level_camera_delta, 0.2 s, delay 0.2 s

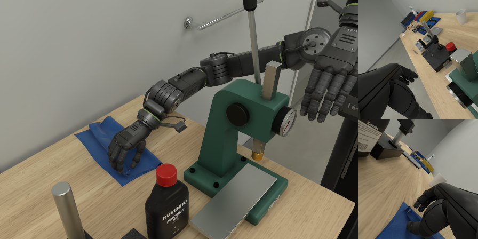R -134 589 592, -24 94 -23, -67 -33 -66, 28, tips 13 19 104, 17 59 105, 4 59 105, -11 59 102, -23 60 92. L 231 296 455, 0 100 0, 66 0 75, 81, tips 13 10 103, 18 -89 104, 3 -90 105, -11 -90 102, -24 -88 86. Camera 1513, 0 60 80, 100 0 0

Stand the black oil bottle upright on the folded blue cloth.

R504470505500500500499t500501500m500500500r500500500l500501500 L500500500500500500500
